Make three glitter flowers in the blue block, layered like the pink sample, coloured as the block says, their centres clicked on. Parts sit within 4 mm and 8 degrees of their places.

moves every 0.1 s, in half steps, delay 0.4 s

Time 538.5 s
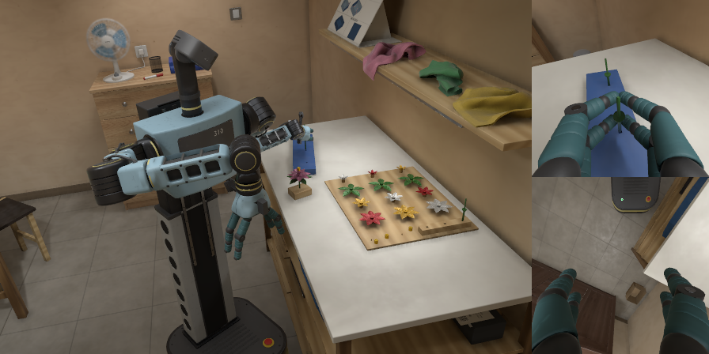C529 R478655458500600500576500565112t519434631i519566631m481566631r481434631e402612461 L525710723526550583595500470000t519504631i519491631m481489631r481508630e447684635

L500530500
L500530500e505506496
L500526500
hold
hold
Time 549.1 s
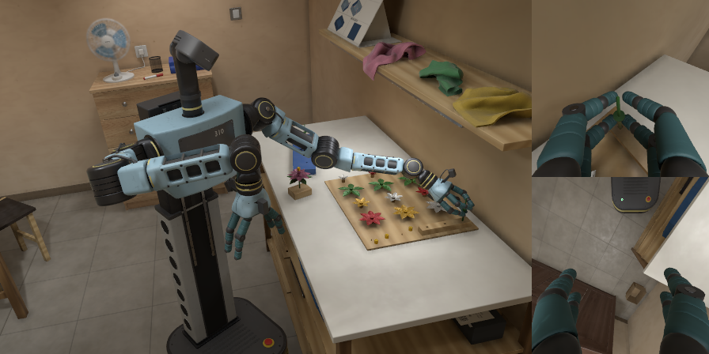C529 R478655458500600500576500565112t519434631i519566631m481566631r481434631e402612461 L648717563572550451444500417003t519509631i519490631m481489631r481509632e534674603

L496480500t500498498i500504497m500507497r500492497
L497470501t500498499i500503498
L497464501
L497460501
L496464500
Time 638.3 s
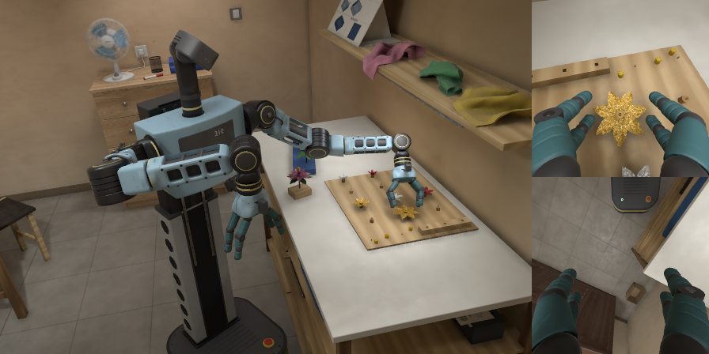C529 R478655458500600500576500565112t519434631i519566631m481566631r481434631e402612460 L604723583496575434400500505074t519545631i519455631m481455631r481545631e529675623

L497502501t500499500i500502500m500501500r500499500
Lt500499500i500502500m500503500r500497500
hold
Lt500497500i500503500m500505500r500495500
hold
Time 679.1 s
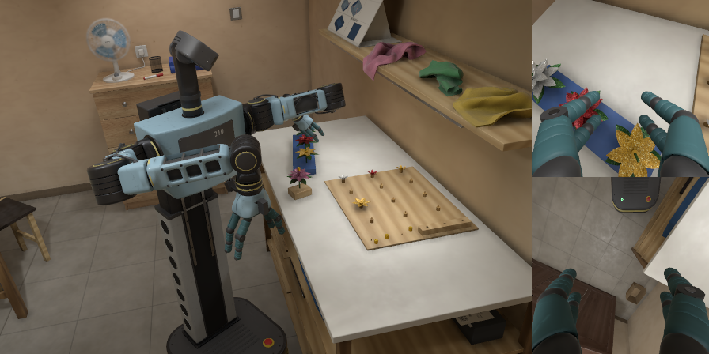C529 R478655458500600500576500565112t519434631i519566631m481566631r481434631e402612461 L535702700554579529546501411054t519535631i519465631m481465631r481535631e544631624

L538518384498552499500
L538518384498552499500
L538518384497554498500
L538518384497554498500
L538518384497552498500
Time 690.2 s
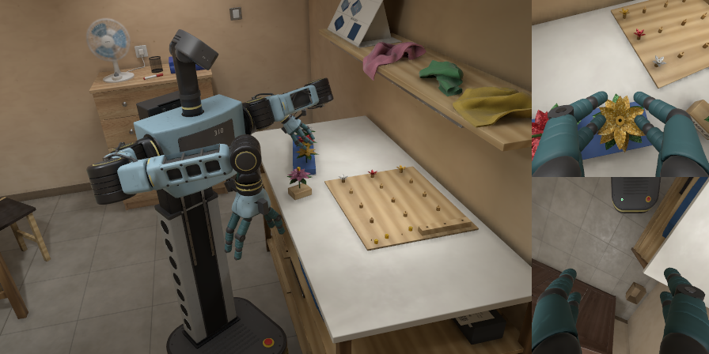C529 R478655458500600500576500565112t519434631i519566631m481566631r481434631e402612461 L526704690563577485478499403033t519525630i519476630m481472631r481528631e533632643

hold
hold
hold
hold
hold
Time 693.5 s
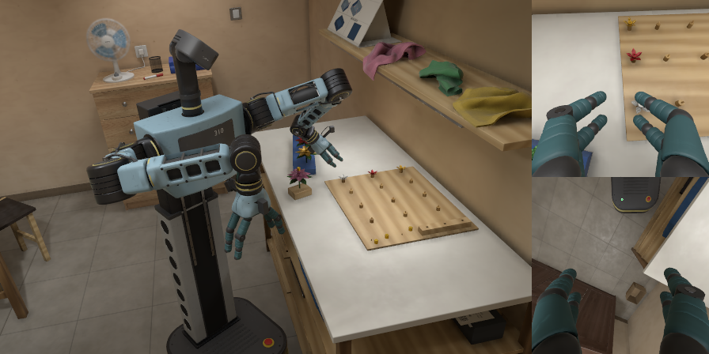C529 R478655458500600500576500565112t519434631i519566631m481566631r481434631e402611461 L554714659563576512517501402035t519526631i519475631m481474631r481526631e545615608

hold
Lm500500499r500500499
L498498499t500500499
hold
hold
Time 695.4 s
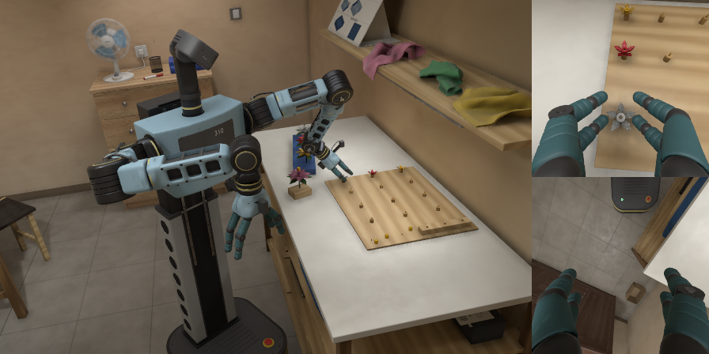C529 R478655458500600500576500565112t519434631i519566631m481566631r481434631e402612461 L560725653563576515524500403030t519523631i519477631m481476631r481524631e545618610

Lt500496500i500504500m500504500r500496500
Lt500496500i500504500m500499500r500501500
L497496501t500499499i500502499m500503499r500497499
L497488501
L497478501t500499500i500502499m500505499r500495499
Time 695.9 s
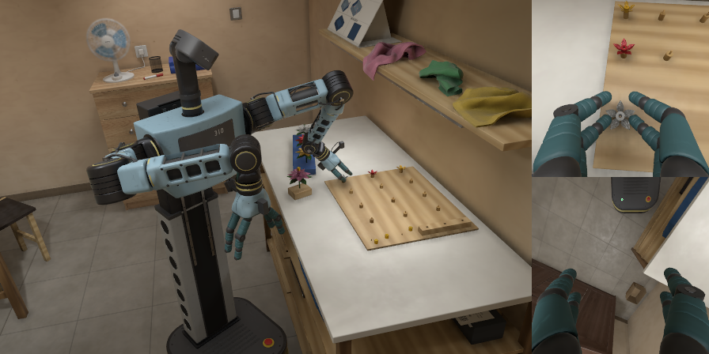C529 R478655458500600500576500565112t519434631i519566631m481566631r481434631e402612461 L559725653562577515524500403019t519517631i519482631m481480631r481520631e546618610

L497472501t500499500
L497470501
Li500501500
L497486501
hold
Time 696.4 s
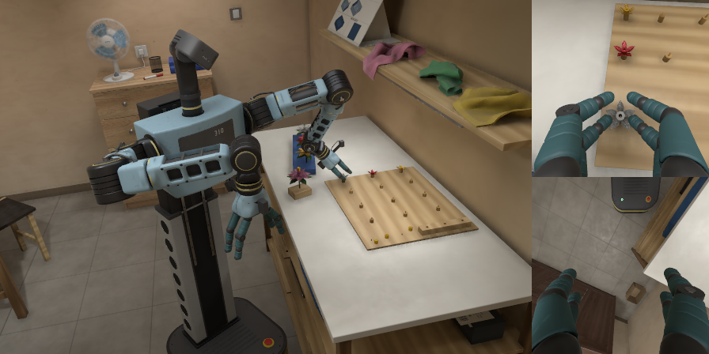C529 R478655458500600500576500565112t519434631i519566631m481566631r481434631e402612461 L559724653562577515524500403014t519515630i519485630m481481631r481519631e545618609

hold
L498498499
hold
hold
hold
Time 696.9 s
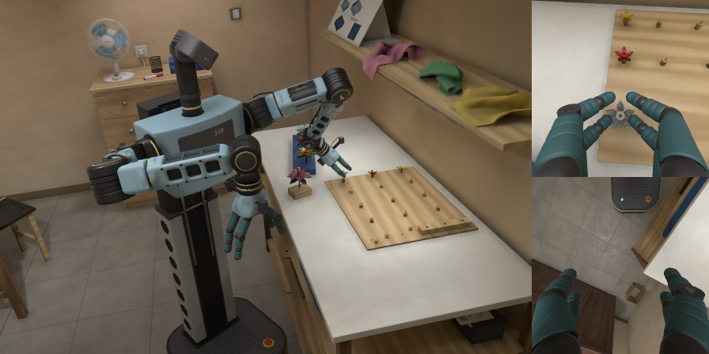C529 R478655458500600500576500565112t519434631i519566631m481566631r481434631e402612461 L559720653562577515524500403013t519515630i519486630m481481631r481519631e545615607

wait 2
L490490522500492500500
L479480546500486500500
L467468575500476500500
L457460600500468500500
L451454615500462500500
L449450623500458500500
L448450625502458501500
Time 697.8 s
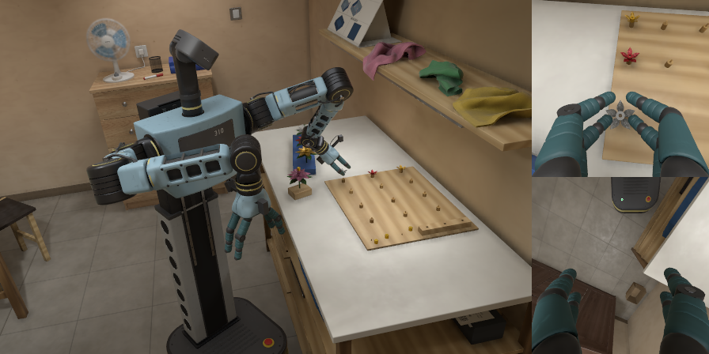C529 R478655458500600500576500565112t519434631i519566631m481566631r481434631e402612461 L557718658561577519530500405013t519515630i519486630m481481631r481519631e545615608

L448450625502458501500
L447452626503458499500
L444456627503458499500
L443460629503456499500
L443464629502456501500
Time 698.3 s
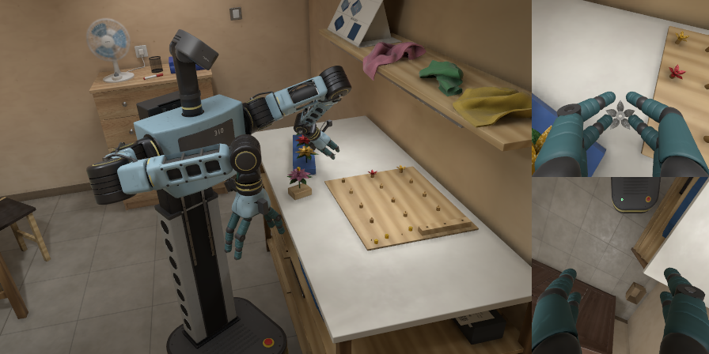C529 R478655458500600500576500565112t519434631i519566631m481566631r481434631e402612461 L548709682554577534554499416013t519515630i519486630m481481631r481519631e544615614

L445466630502456501500
L445470630502456501500
L444478632503456499500
L443486631503456499500
L443496629503456499500
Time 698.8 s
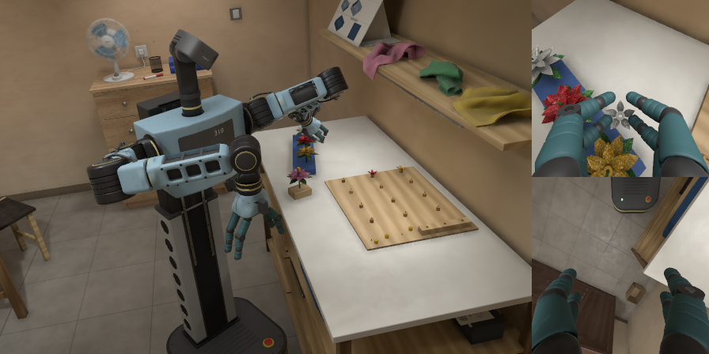C529 R478655458500600500576500565112t519434631i519566631m481566631r481434631e402612461 L539702705543577547574500432013t519515630i519486630m481481631r481519631e543617621

L446502624502458501500
L455504601502466501500
L468504574503474499500
L478502543
hold
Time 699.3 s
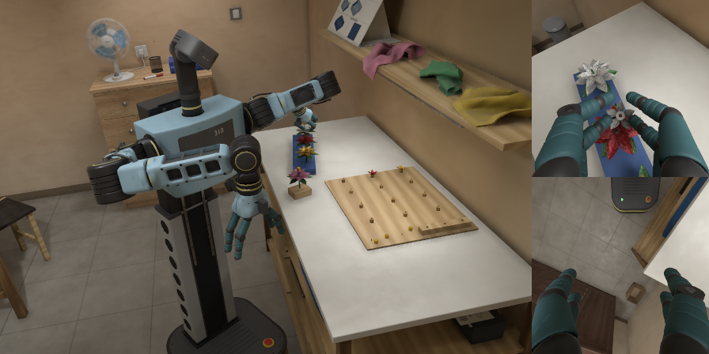C529 R478655458500600500576500565112t519434631i519566631m481566631r481434631e402612461 L527699733526577558591500459013t519515630i519486630m481481631r481519631e537625636

hold
hold
hold
hold
hold
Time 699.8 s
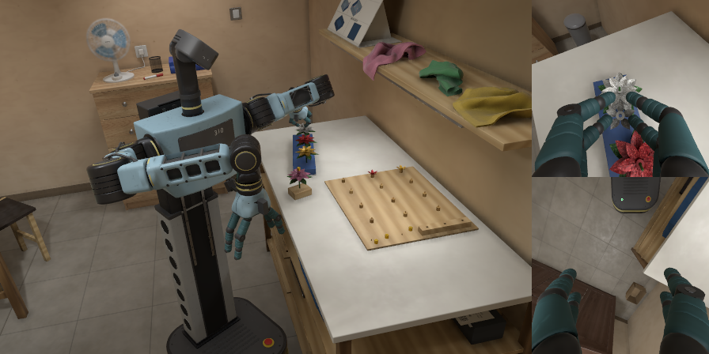C529 R478655458500600500576500565112t519434631i519566631m481566631r481434631e402612461 L523700742520577561595500469013t519515630i519486630m481481631r481519631e534629642

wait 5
L503500515
L507500532
L514500552
L516500562
L516500557500500500500
L509498544
L506500526
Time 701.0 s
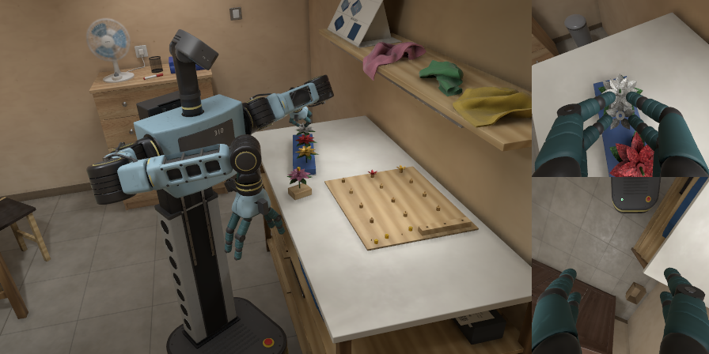C529 R478655458500600500576500565112t519434631i519566631m481566631r481434631e402612461 L523700744520576561595500469013t519515630i519486630m481481631r481519631e533630643

L502500513
L499504506
hold
L497506501
L497508501
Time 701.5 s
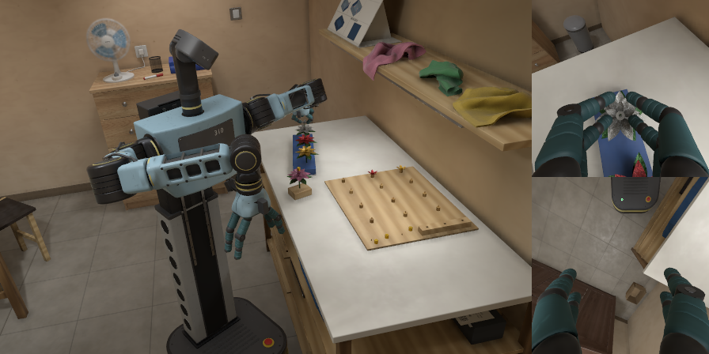C529 R478655458500600500576500565112t519434631i519566631m481566631r481434631e402612461 L526701754519577561595500470013t519515630i519486630m481481631r481519631e528634649

L498514499
L498518499
L498520499
L497518498
L496512500
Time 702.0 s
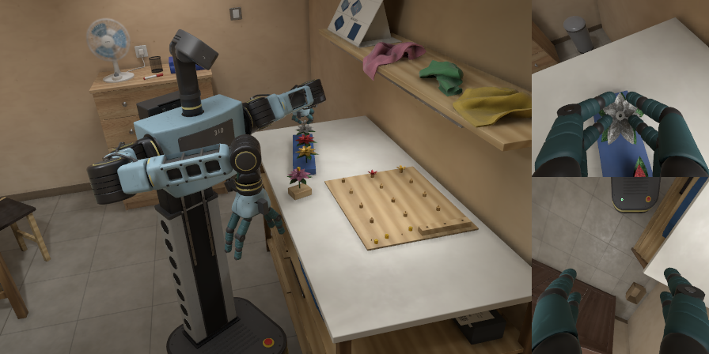C529 R478655458500600500576500565112t519434631i519566631m481566631r481434631e402612461 L526702755519577561595500470013t519515630i519486630m481481631r481519631e527635650

hold
hold
hold
hold
hold
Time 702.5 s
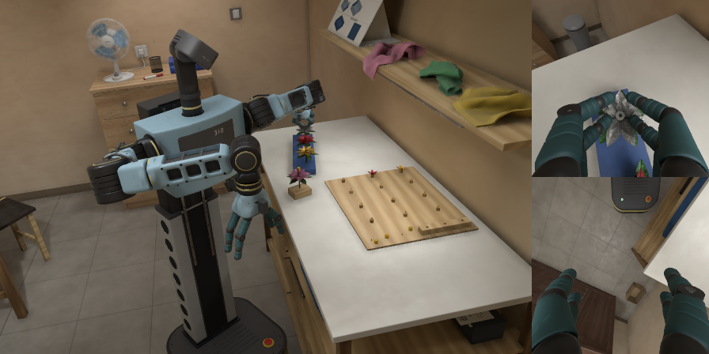C529 R478655458500600500576500565112t519434631i519566631m481566631r481434631e402612461 L526705754520577561595500470013t519515630i519486630m481481631r481519631e527636650

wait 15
L497496501t500502501i500497501m500501500r500498500
L497492501t500507501i500493501m500497500r500502500
L498488499t500509501i500490501m500495500r500505500
L507476488500504500500m500495500r500505500
L517466470500508500500
L539470439500518500500
L560484410500528500500t500501500i500499500
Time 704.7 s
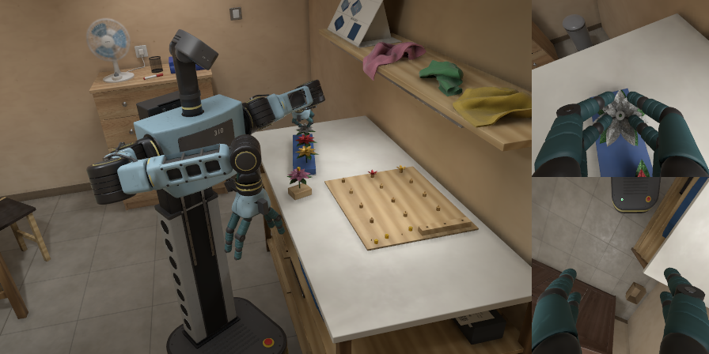C529 R478655458500600500576500565112t519434631i519566631m481566631r481434631e402612461 L526705754519577561595500469021t519519631i519482631m481479631r481520631e527635650

L574502388498534499500i500499500r500501500
L580514378498538499500
L581520376498538499500
L582524374498540499500
L582526374500540500500
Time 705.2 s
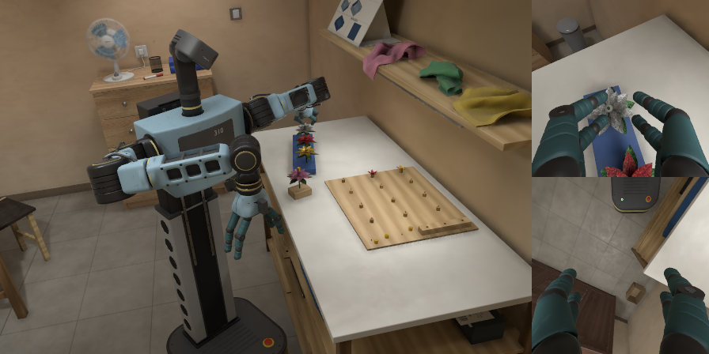C529 R478655458500600500576500565112t519434631i519566631m481566631r481434631e402612461 L533701745525576559592500460033t519524631i519476631m481475631r481524631e534629642

L582526374500540500500
L583526372497540501500
L583526372497540501500
L583526372497540501500
L582526374498540499500
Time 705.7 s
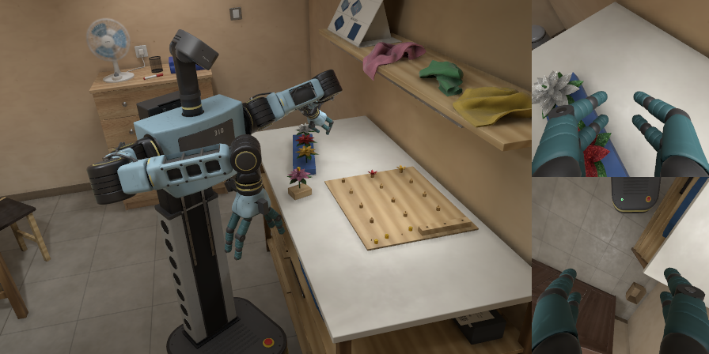C529 R478655458500600500576500565112t519434631i519566631m481566631r481434631e402612461 L548704723539576552580500440033t519525631i519475631m481475631r481525631e540622631

L581526373498540499500
L581526373498540499500
L581526373498540499500
L581524373498540499500e503488458
L579524377500538500500
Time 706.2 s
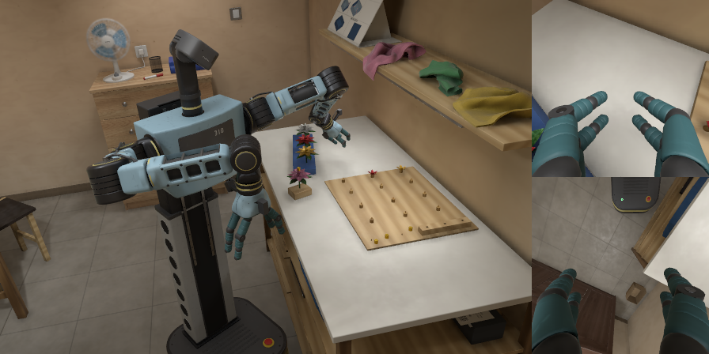C529 R478655458500600500576500565112t519434631i519566631m481566631r481434631e402612461 L566710696551576539560501420034t519525631i519475631m481475631r481525631e544616617

L576522382500536500500
L562518402500532500500
L546512427498524499500
L526506457
L512502479
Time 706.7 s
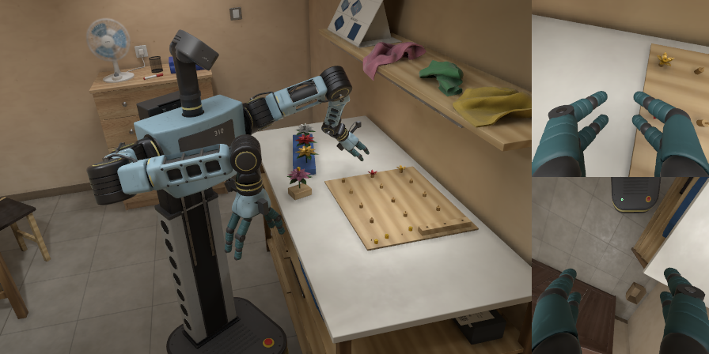C529 R478655458500600500576500565112t519434631i519566631m481566631r481434631e402612461 L581715673559576526539500408034t519525631i519475631m481475631r481525631e544615610

hold
hold
hold
hold
hold
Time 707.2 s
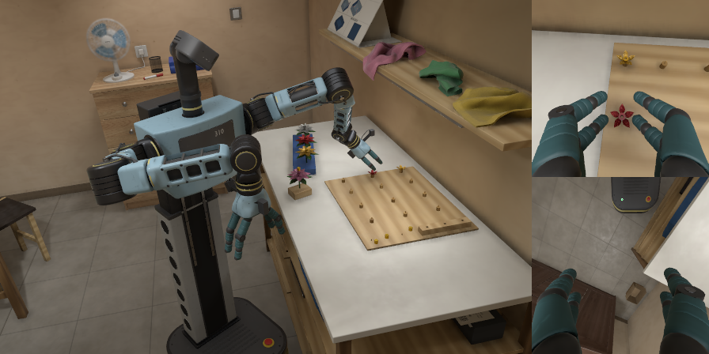C529 R478655458500600500576500565112t519434631i519566631m481566631r481434631e402612461 L591718659562576516525500403034t519525631i519475631m481475631r481525631e545615605

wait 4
L498512499500502500500
L500526500
L499538502
L496540503
L497530501
L496520500t500495500i500506500m500506500r500494500
Li500510500m500510500r500490500
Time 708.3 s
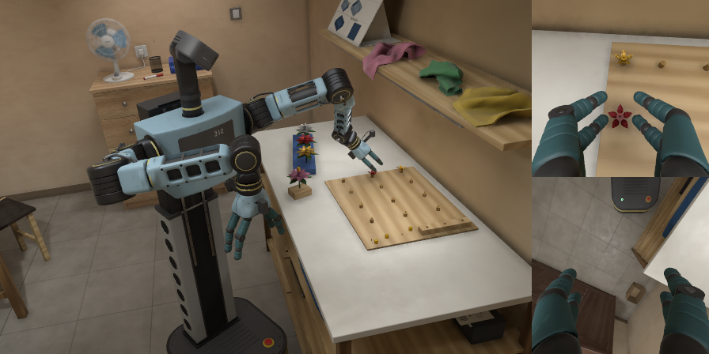C529 R478655458500600500576500565112t519434631i519566631m481566631r481434631e402612461 L591720659562577515524500403034t519525631i519475631m481475631r481525631e545617607

L498504499t500495500i500505500m500505500r500495500
L498502499t500495500i500505500m500499500r500500499
Lt500495500i500503500m500499500r500501500
Lt500499499i500503499m500506499r500495499
Lt500500499i500502499
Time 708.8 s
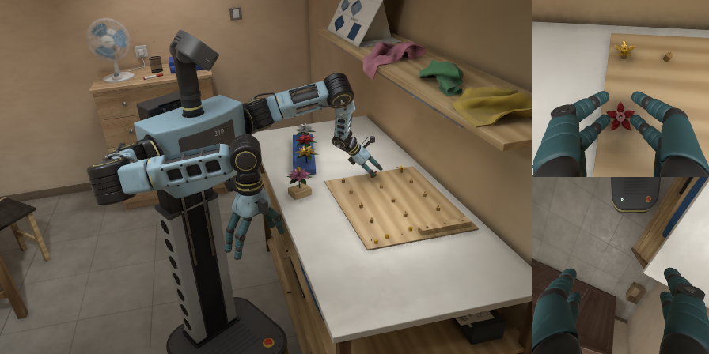C529 R478655458500600500576500565112t519434631i519566631m481566631r481434631e402612461 L591725659563577515524500403026t519521631i519480631m481479631r481521631e546620608

L497498501t500499499i500503499m500507499r500493499
L497496501t500499500
L497488501
L499478502
L499472502
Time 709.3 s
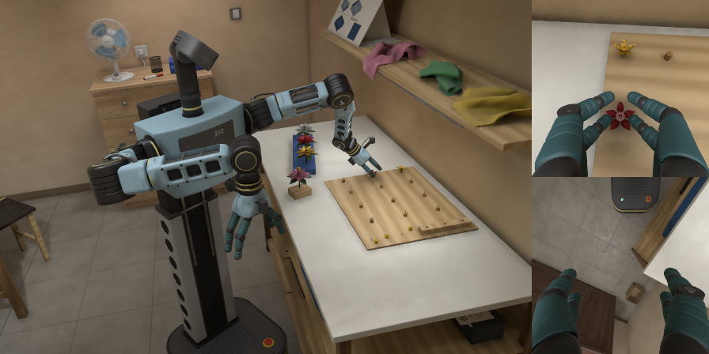C529 R478655458500600500576500565112t519434631i519566631m481566631r481434631e402612461 L591726659562577515524500403015t519517630i519485630m481481632r481519631e546621608

L500470500
L497476501
hold
hold
hold
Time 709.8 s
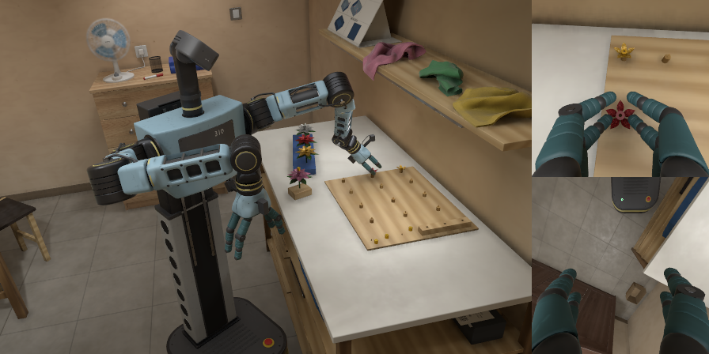C529 R478655458500600500576500565112t519434631i519566631m481566631r481434631e402612461 L591722659562577515524500403013t519516630i519487630m481481632r481519632e546618607

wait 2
L478492515500502500500
L456484533500504500500e496492519
L429476557500506500500
L409468573500508500500
L395464585500508500500
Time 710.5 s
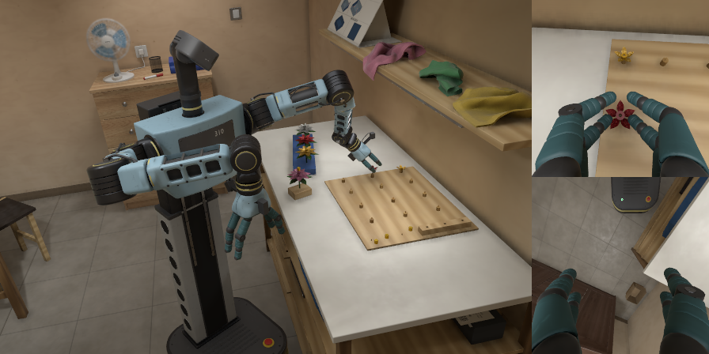C529 R478655458500600500576500565112t519434631i519566631m481566631r481434631e402612461 L591721659562577515524500403013t519516630i519487630m481481632r481519632e545617606

L388462589500510500500
L385462589500510500500
L385462589500510500500
L384462591500508500500
L384462591500508500500
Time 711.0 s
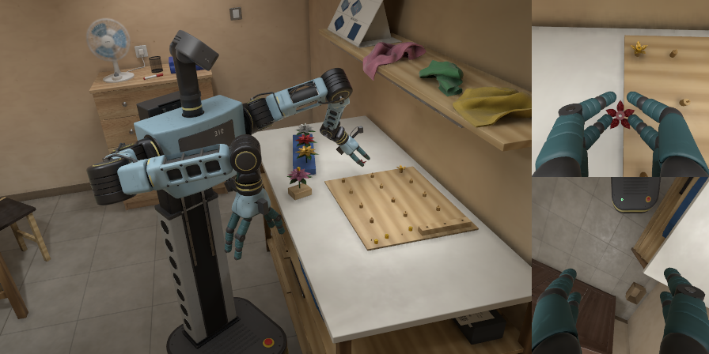C529 R478655458500600500576500565112t519434631i519566631m481566631r481434631e402612461 L576715671563577513520500402013t519516630i519487630m481481632r481519632e545617614

L384462591500510500500
L384460591500510500500
L384462591500510500500
L384464591501510498500
L384470591501510498500
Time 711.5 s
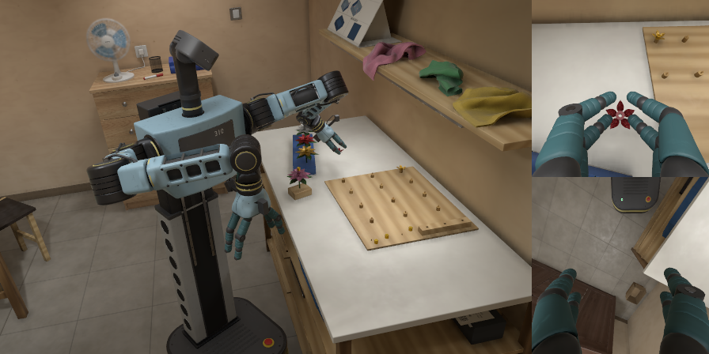C529 R478655458500600500576500565112t519434631i519566631m481566631r481434631e402612461 L555708688563577509513500401013t519516630i519487630m481481632r481519632e542624627

L384474591501510498500
L384482591500508500500
L389490587500508500500
L408496570501506498500
L430500550501504498500
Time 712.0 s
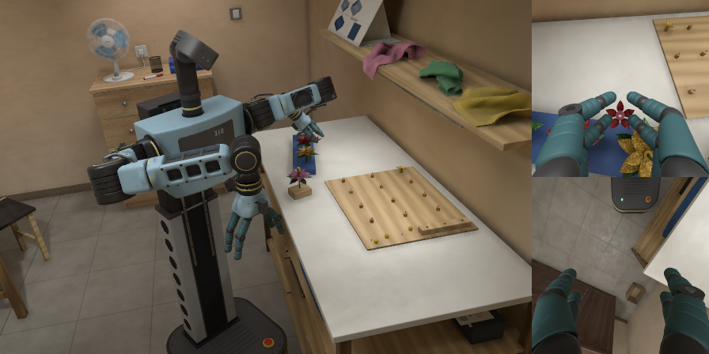C529 R478655458500600500576500565112t519434631i519566631m481566631r481434631e402612461 L535702704564577504507500400013t519516630i519487630m481481632r481519632e535631641

L458500529
hold
hold
L497500501
hold
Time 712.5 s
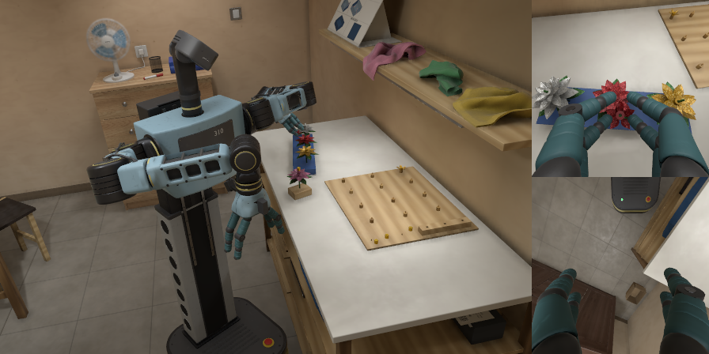C529 R478655458500600500576500565112t519434631i519566631m481566631r481434631e402612461 L515700720564577500501499400013t519516630i519487630m481481632r481519632e517639658

hold
hold
hold
hold
hold
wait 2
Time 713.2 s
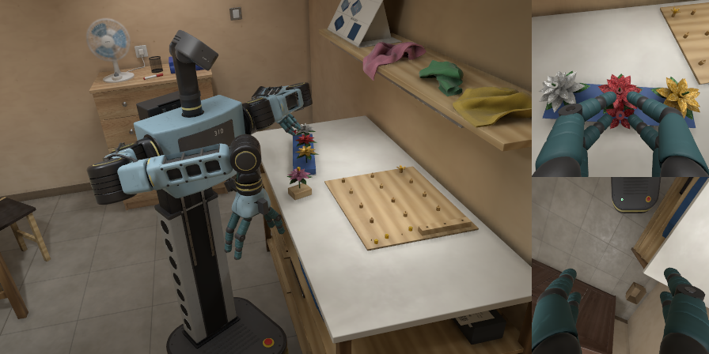C529 R478655458500600500576500565112t519434631i519566631m481566631r481434631e402612461 L513700722564577501501500400013t519516630i519487630m481481632r481519632e516639659

L513500501
L530500501
L550500501
L561500502
L556500502
L543500501
L525500500
L511502501
L502504501
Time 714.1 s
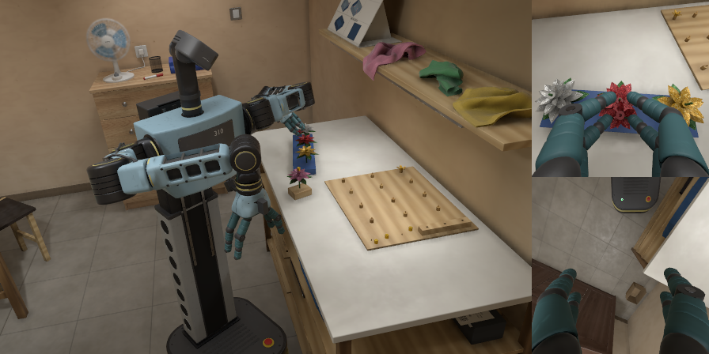C529 R478655458500600500576500565112t519434631i519566631m481566631r481434631e402612461 L521700722564577500501500400013t519516630i519487630m481481632r481519632e520638656

L498506499
L496506500
L496508500
L497512501
L498518499
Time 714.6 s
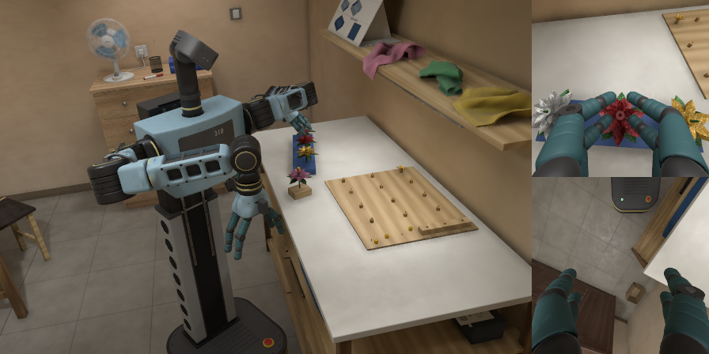C529 R478655458500600500576500565112t519434631i519566631m481566631r481434631e402612461 L526701722564577501501500400013t519516630i519487630m481481632r481519632e521638655

L498520499
L497518501
hold
L497506501
hold
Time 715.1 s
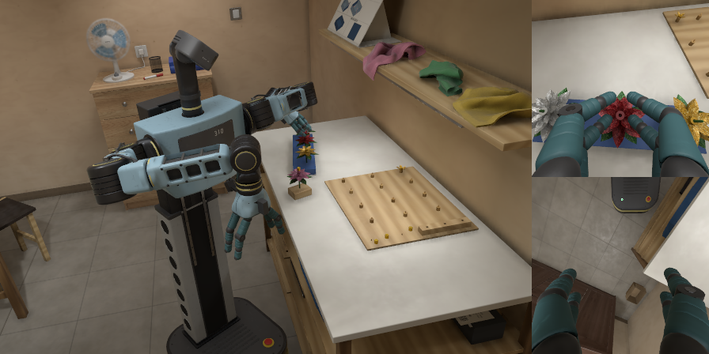C529 R478655458500600500576500565112t519434631i519566631m481566631r481434631e402612461 L526704722564577501501500400013t519516630i519487630m481481632r481519632e520639656

hold
hold
hold
hold
hold
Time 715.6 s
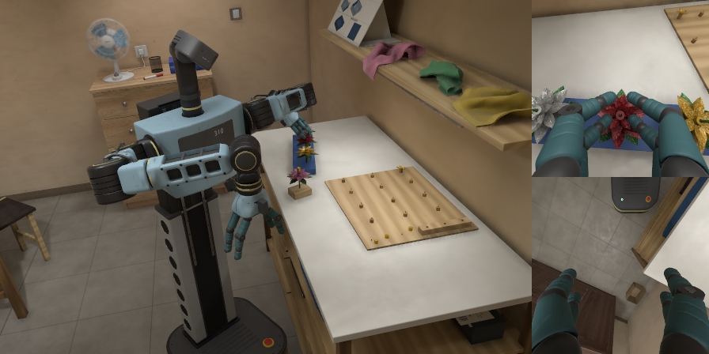C529 R478655458500600500576500565112t519434631i519566631m481566631r481434631e402612461 L525706722564577501501500400013t519516630i519487630m481481632r481519632e520639656

L500500500
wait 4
L497498501t500502500i500497501m500503499r500498499
L497494501t500506500i500492501m500498499r500502499
L498488499t500508501i500489501m500495500r500505500
L509476492m500494500r500505500
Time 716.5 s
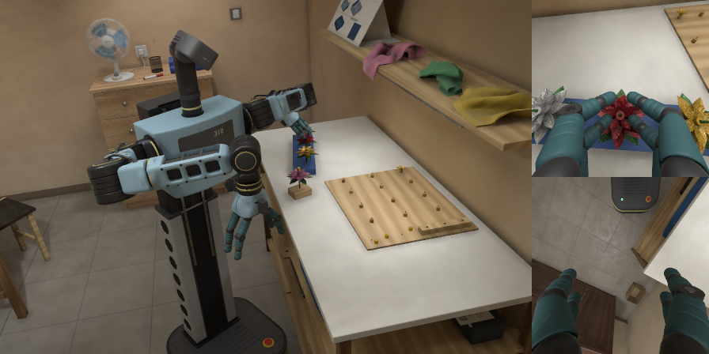C529 R478655458500600500576500565112t519434631i519566631m481566631r481434631e402612461 L526706722564577501501500400013t519516630i519487630m481481632r481519632e520639656

L526466482r500504500
L559468464500496500500m500498500
L590480445500494500500t500501500i500498500m500499500
L614498431500492500500i500499500
L623512425500492500500
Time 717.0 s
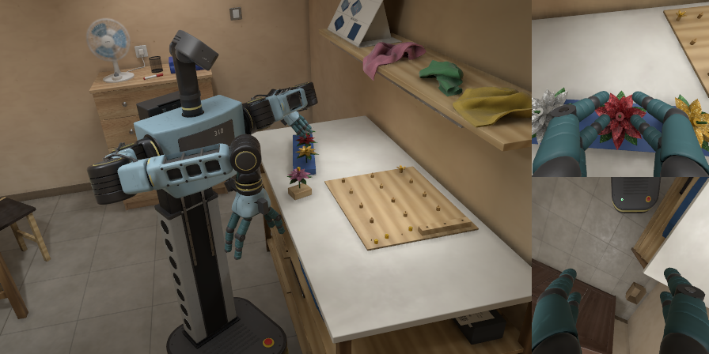C529 R478655458500600500576500565112t519434631i519566631m481566631r481434631e402612461 L527704721564577501501500400030t519523631i519477631m481477631r481523631e521638656

L627520422500492500500
L626522424500492500500
L626524424500492500500
L624524423498492499500
L624524423500492500500
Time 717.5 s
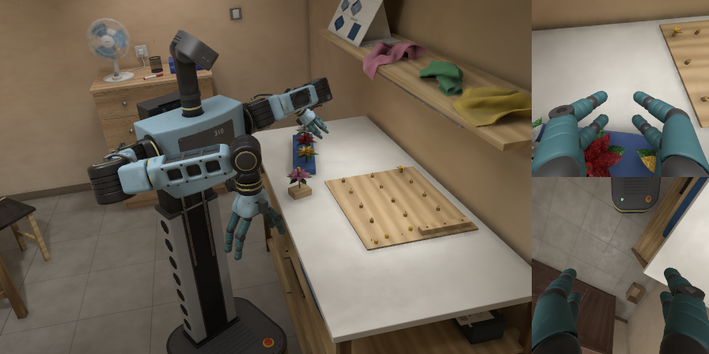C529 R478655458500600500576500565112t519434631i519566631m481566631r481434631e402612461 L548702709564577505506501400033t519525631i519475631m481475632r481525631e535630641

L626522424500492500500
L626522424500492500500
L627524422500492500500
L625524421500490500500
L624524423500490500500
